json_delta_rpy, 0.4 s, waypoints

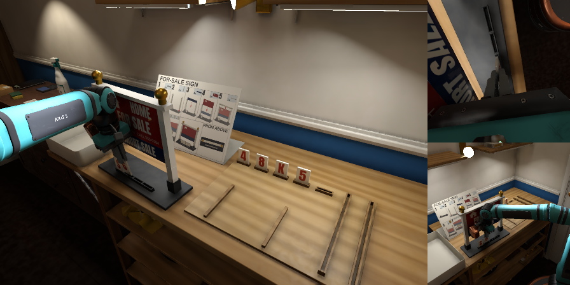R 541 281 101, 12 0 -99, -99 -4 -12, 5. Base. Camera 202 -448 600, 64 57 -52, 65 -76 -4

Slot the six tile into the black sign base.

{"arm": {"position": {"x": 0.9, "y": -1.3, "z": -0.5}, "grip": 0.00}, "base": {"forward": 0.1, "left": -0.1, "turn_left": 0.0}}
